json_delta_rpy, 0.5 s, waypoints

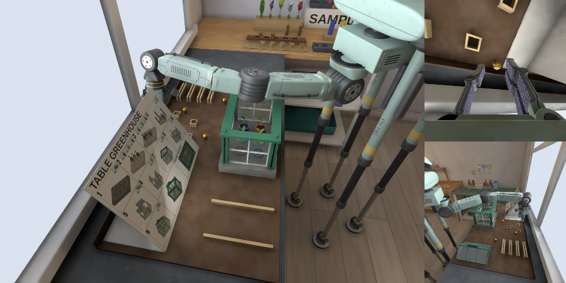R 892 -195 79, 13 20 -97, 19 96 23, 42. Base. Camera 939 649 750, -22 -69 -69, -94 33 -2

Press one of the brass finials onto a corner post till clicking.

{"arm": {"position": {"x": 14.1, "y": 11.0, "z": -39.3}, "rotation": {"roll": -0.4, "pitch": -0.6, "yaw": 0.0}, "grip": 0.25}, "base": {"forward": 0.1, "left": 0.0, "turn_left": 0.0}}
